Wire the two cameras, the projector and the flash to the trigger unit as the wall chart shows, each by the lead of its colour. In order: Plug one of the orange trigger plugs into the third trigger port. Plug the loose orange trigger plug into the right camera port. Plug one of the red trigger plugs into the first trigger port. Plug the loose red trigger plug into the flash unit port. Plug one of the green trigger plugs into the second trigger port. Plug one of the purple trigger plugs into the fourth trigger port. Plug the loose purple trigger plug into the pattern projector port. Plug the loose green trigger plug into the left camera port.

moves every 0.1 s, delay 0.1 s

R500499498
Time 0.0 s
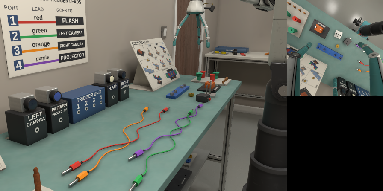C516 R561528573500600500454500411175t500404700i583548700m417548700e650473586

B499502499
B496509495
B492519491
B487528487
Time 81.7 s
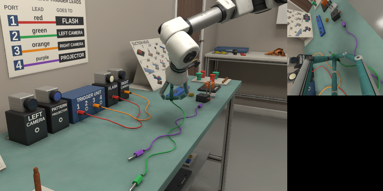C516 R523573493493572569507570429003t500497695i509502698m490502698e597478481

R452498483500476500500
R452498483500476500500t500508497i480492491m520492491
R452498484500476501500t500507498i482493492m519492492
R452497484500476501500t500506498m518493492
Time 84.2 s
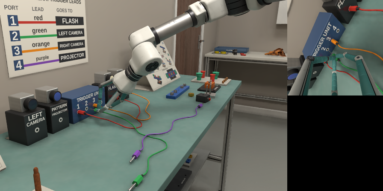C516 R458582482438571533563570466003t500497695i510502698m490502698e576481473

R493499501500501499500
R494499501t500504499i485494494m516494494
R494498502t500502499i487495495m514495494
R494498502t500501499i488496495m513496495e493499496
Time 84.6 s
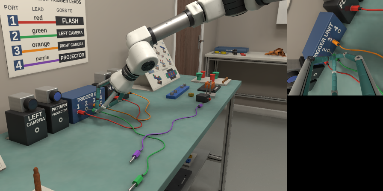C516 R456582482439572534563569465003t500497696i510503698m490502698e575481472

R494498502t500501500i489497496m511497496
R494498501t500501500
R495499502t500503499i486496495m514495494
R495499502i487496495
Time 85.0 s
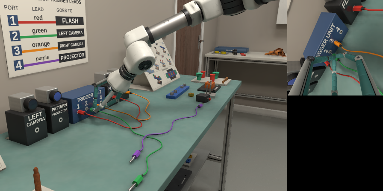C516 R453581484439572534563569465003t500497696i510502698m490502698e572481470

R495499502t500502499i488496495m513496495
R494498502t500501500
R493498502t500501500i487495495m513495495
R493498502t500502500i485494494m515493494
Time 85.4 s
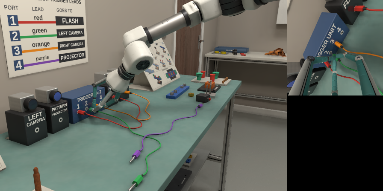C516 R452582484440572534563569465003t500498695i510503698m490503698e571482470

Ri485493494
Rt500502499i486494494m515494494
Ri487495495m514495495
Rt500501500i488495495m512495495
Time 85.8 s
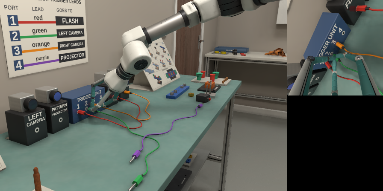C516 R451581485439572534563569465003t500497695i510503698m490503698e571482469

Rt500501500i487495495m513495495
Ri491496497m510496497
R500498498i497499499m503499499
R502499498501500501500t500499500i501500500m499500500
R504502497503500505500t500498500i501501500m499501500
R505506497505499509500t500497500i502501500m498501500
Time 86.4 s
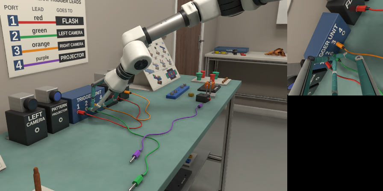C516 R451581485439572534563570465004t500497695i511503698m490503698e571482469

R506508496507498512500t500497500i502502500m498502500
R505507497507498512500i502502500m498502500
Rm499502500
Ri501502500m500502500
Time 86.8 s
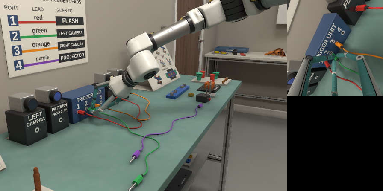C516 R452583485430561537554579472013t500492696i514505698m486505698e577489472

Ri500501500
R500501498i499500500
Rt500503499i499499500m501500500
Rt500497501i501503501m500502501
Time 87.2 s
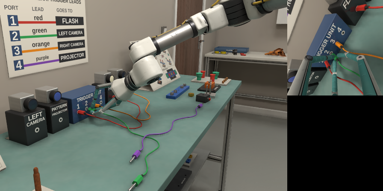C516 R452583485429559538552581473013t500491696i514506698m486506699e577490472

R500501498500500500500t500492503i497501501m503500501
Rm504499500
R500500499t500495502i497498500m504498500
Ri496498500m504498500
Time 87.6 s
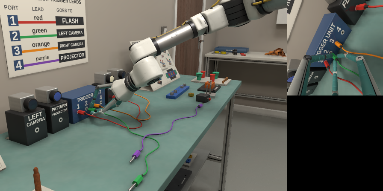C516 R452584484429559538552581473016t500483699i511507699m489506700e577490472

R499499500i496498500m500501500
R496499501t500505499i493496498m508496497
R493499502t500517494i480488490m522488490
R492498503t500526489i468481482m534480482e492499496
R491499504t500526489i465479480m536478480e490499495
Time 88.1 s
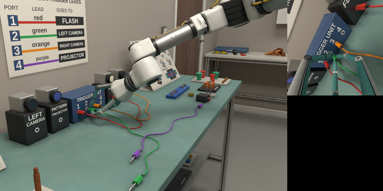C516 R451584485429559538552581473012t500486698i509506699m491506699e576490472

R490499505m536477479e490499495
R489499505t500522492i466478480e491500495
R487499506t500521492i466477479e490501494
R487500506t500522491i467478480m535477479e491501494
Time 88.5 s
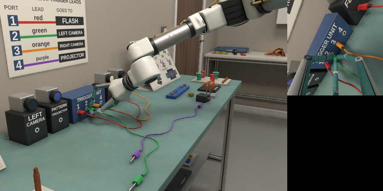C516 R450583486429559538552581472009t500490696i508508699m491508699e574490471

Re494501496
hold
hold
hold
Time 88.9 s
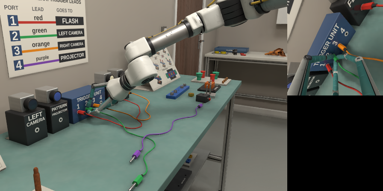C516 R448583487429559538552581473009t500489696i508507698m491507699e573490469

R496500501
R498500500
R500500499
R501500498
R503500497
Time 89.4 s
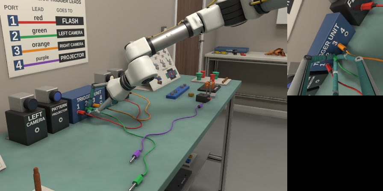C516 R448583487428559538552581473009t500489696i508507699m491507699e573490470

hold
Rt500524491i467480481m535479480
hold
R502499498500500500500
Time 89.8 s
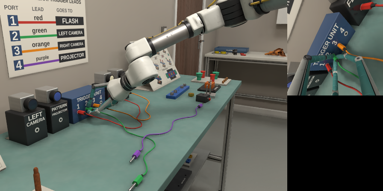C516 R448584487428559538552581473009t500488696i508506699m491506699e574490470

hold
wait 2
R500499499t500513496i483490492m518490492
Rt500500499i500500501m500500501
R499499499t500499500i501500500m499500500
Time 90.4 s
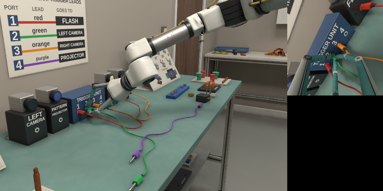C516 R448584487428559538552581473011t500487697i509506699m490506699e574490470

R500499499t500499500i501501500m499501500
R507496495500501500500t500499500i501501499m499501499
R517491490500502500500t500498500i502501499m498501499e512494508
R529482482500506500500t500490502i511506500m490505500e519489512
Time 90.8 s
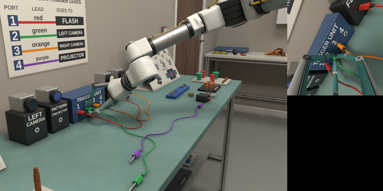C516 R450583485429559538552581472016t500485697i511508699m488508699e576490471

R539474477500511499500i512506500e521486513
R544473477499517498500t500494502i507504501e517489510
R546475484499521498500t500500501i502500501e512491507
R547482493499524498500i499499500
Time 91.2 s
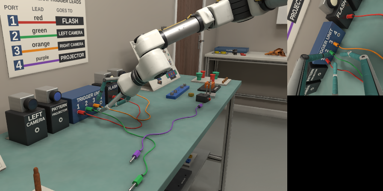C516 R463576480435560547548580465037t500475699i522513699m479512700e581486475

R548489501498525498500t500500501
R548494507498525498500t500499500
R548497511498525498500e508503503
R547500513498525498500e506503502
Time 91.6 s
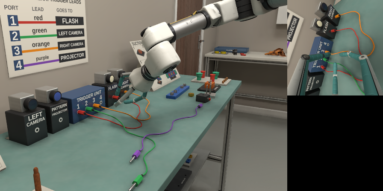C516 R480572482451562561538578451036t500476700i521512699m479512700e584486476

R546501515498525498500e506503502
R546501516498525498500
R546501516498525498500
R546501516498525499500
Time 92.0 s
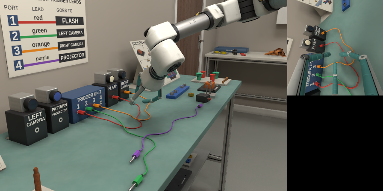C516 R499573489474565572521576439036t500475699i521512699m479512700e588487478

R546502517498525499500
R546502517498525499500
R546501518498525499500
R546501518497525500500e515503504
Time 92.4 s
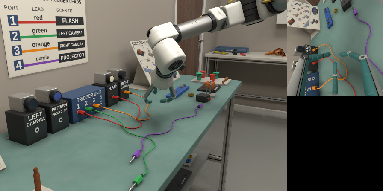C516 R516574496496567574503574433036t500475699i521512699m479512700e593490479

R546501518497525500500
R546501518498525500500
R546501518498524500500
R545501518498524500500
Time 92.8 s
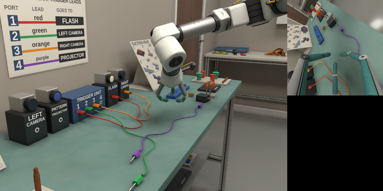C516 R533575502517570570483572433036t500475699i521512699m479512700e599491481

R544501518498523501500
R542501516498520501500
R538501514498516501500
R531500512499512500500
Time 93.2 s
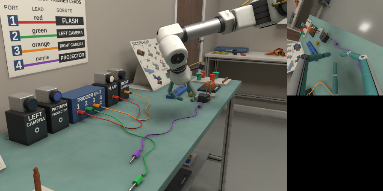C516 R549576508532572562466570437036t500475699i521512699m479512700e607492482

R522500508499508500500
R512499504
R506499501
hold
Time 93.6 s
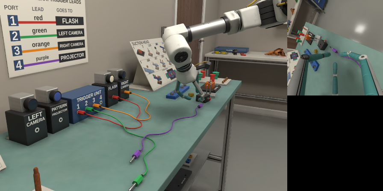C516 R555577510536572559462569439036t500475699i521512699m479512700e611492483

hold
hold
R503503504t500505500i497498500m504498500
R507508510t500507498i491495498m509494497
R512516518501500499500t500501500i499500500m501499500
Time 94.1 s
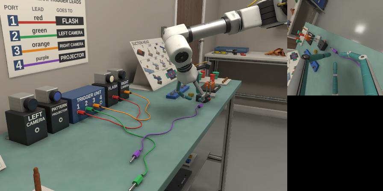C516 R556577511536572559462569439031t500479699i519511699m481511699e611492483

R516522523t500504499i495497499m505497499
R516524523t500513497i485491495m515491495
R513524520t500502500i498498500m503499500
R510520514t500494502i507504503m493504503
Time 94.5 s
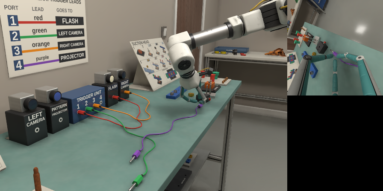C516 R561586520537572559462570439005t500489697i506504696m493503696e615495482

R506515509e502505499
R503508504m495503501e501501500
hold
hold
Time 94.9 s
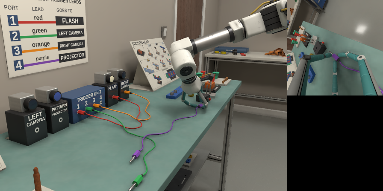C516 R562590522537571559462570439025t500480699i516508699m484508699e615496482

Ri501503500
Rm499503501
Ri501504501m498503501
Rt500505500i497500501m503500501
Ri496500501
R500501499t500505500i496499500m504499500
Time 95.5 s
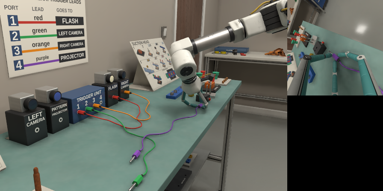C516 R562590522537571559462570439019t500484699i514507699m486507699e615496482

R500501498t500501500i498501500m501501500
Rt500505498i492497497m508497497
Rt500512495i483492493m517492493
Rt500519492i474487488m526487488
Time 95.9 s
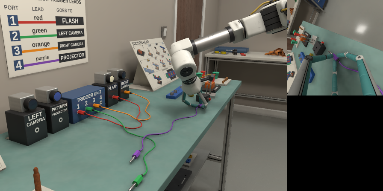C516 R562591522537571559462570439011t500490697i512504698m488504698e615496482

Ri474488488m527488488
Rt500511496i478494491m522494491
Rt500512495i477491490m523491490
R500499498t500513495i476491489m524490489
R500491498500498500500t500514495i474490489m526490489
R499480498500496500500t500515495i473489488m527489488
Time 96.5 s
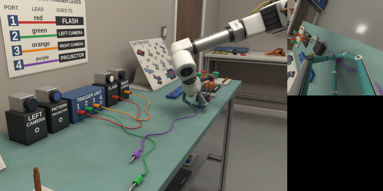C516 R562590522537571560463570439003t500496695i510502697m490502697e615496482

R495466496500490500500t500514494i472488486m528488486
R489457493500485500500
R479459489500480500500
R469467486500478500500
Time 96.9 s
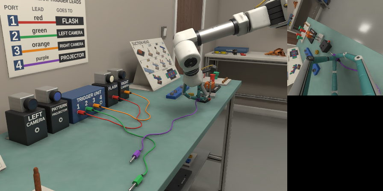C516 R560580521529572564470570435002t500498694i510502698m490503698e619491484

R461479484500477500500
R457488483500476499500e491491501
R455494482501476499500i471486485m529486485e487495500
R455497482501476500500e488495500
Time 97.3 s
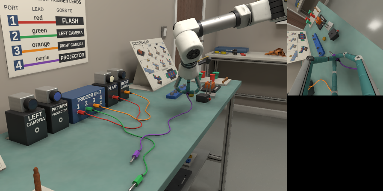C516 R546573517511572569489570429002t500498693i510502698m490503698e619486484

R455498483500476500500
R455498483500476500500
R455498483500476500500
R455497484500476501500
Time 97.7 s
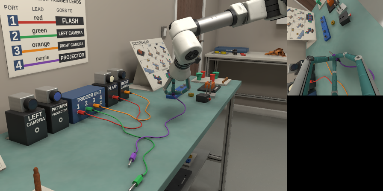C516 R527573511489571569512570430002t500498693i510502698m490503698e613485484

R454497484500475501500
R454497484500475501500e494495500
R455498484500475500500
R454498485500476500500
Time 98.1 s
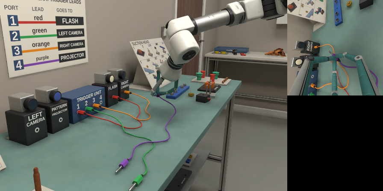C516 R512572506472571564529570435002t500498693i510502698m490503698e611484484

R454498485500476500500
R455498486500476501500
R454500487500475501500e489499498
R454503490500476501500e487497498
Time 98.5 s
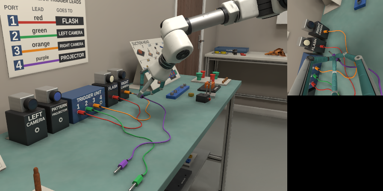C516 R493572500454571552548570447002t500499693i510502698m490503698e605483483

R454508495500476500500
R456512500500478500500
R461516506500481501500
R466517508500486501500
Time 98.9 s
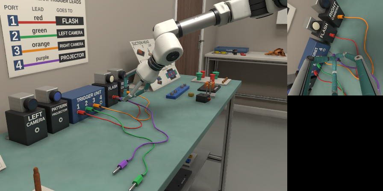C516 R477577499442572539561569461001t500499693i510502698m490503698e598484481

R474515509500491501500
R482512507500495501500
R490507504
hold
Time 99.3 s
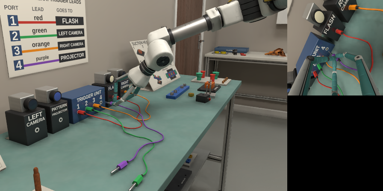C516 R470582501439572534563570466001t500499693i510502698m490503698e593487479

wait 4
R501499498
R501500497
hold
hold
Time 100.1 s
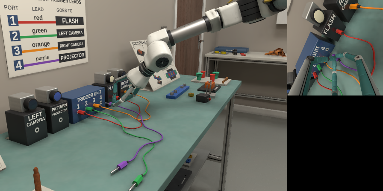C516 R469582502438571534563570466001t500499693i510502698m490503698e593487479

hold
R500498498
R498497499500501498500
R495497500499502497500
R493496500498503496500e487495496
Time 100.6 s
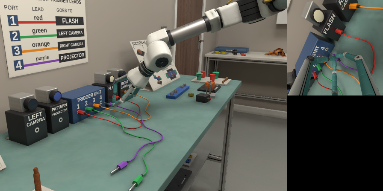C516 R469582502440572534564569466001t500499693i510502698m490503698e592487479

R493496501498504496500e486495495
R494496501e488497496
R494497501
R495499501
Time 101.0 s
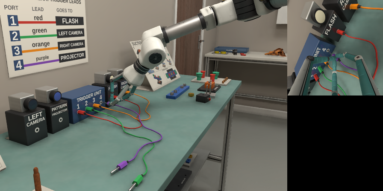C516 R467581502443575534565566462001t500499693i510502698m490503698e588485478

R494499502
R494499501500500500500
R494499501
R494498502
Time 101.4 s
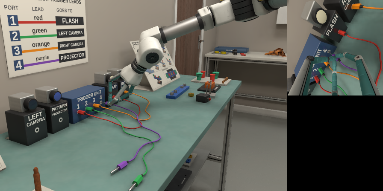C516 R465581503444575534565566462001t500499693i510502698m490503698e586486477

R494498502
R494498502
R494498501
R494497502
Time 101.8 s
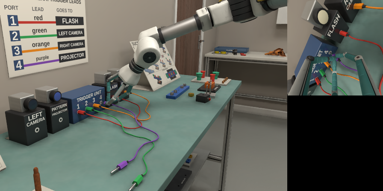C516 R463582504444575534565566462001t500499693i510502698m490503698e584487476

R493497502
R493497502
hold
hold
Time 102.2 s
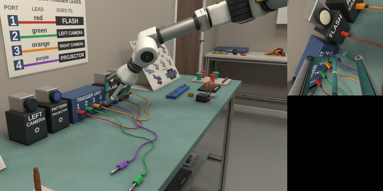C516 R461581505444575534565566462002t500501692i510502698m490503698e583487475

hold
Rt500509497
R500498499t500506499i474489488m525488488
R501498498t500496503i487496495m513495495
R502500498502499504500t500485506i500504500m499502500
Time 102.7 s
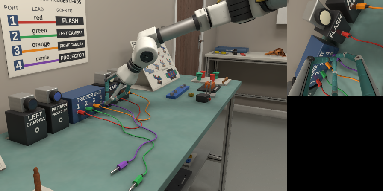C516 R461581505444575534565566462002t500501693i510502698m490504698e583487475

R504502497504498507500t500482507i505506501m495505501
R505505497506497510500t500485505i505508502m494506502
R506507496507497512500t500495502i505506502m495505502
R505507496507497512500i501501500
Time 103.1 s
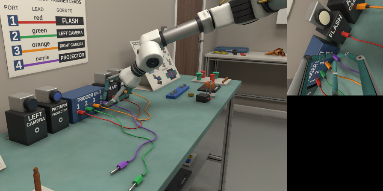C516 R462582505436567537559574467024t500481700i515510700m485509700e587490477

R504504497506497510500m500500499
R502501498504498507500t500501499m501499499e511512501
Rm501499500
hold
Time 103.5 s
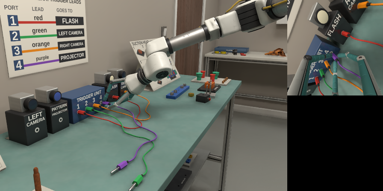C516 R462583505429559538552581473022t500483699i515509699m485509699e592495478

hold
R501499498
hold
Rt500504500i496497500m505497500
R501500499
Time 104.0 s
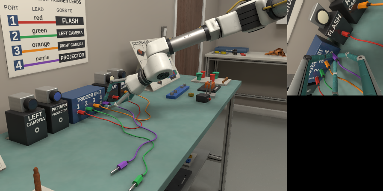C516 R463583505428559538552581473021t500483699i515509699m485509700e592495478

Rt500504500i496498500m505497500
Rt500499500i496498500m501500499
R499499499t500505499i494496498m508496497
R496499501t500516494i480489491m522488490
R494499502t500527489i468482483m534481483
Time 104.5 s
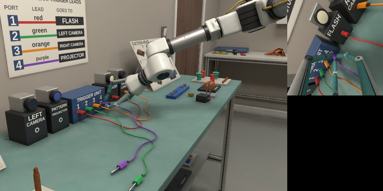C516 R463583505428559538552581473014t500486699i511506700m489506700e592495478

R492499503t500525489i468481482m534480482
R491499504t500525489i465478480m537477479
R489499504t500524490i465477479
R488500505500500500500t500523491m537475479
